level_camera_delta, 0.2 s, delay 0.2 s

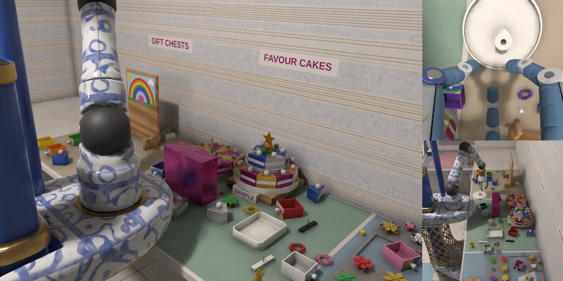R -324 513 1178, 1 100 0, -50 0 87, 42, tips 0 -29 147, 25 14 147, -25 15 147. Base. Camera 1391, 1 36 93, 100 -2 0

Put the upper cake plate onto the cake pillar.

R471504483500500501499t500500500i500500500m500500500 B500500500
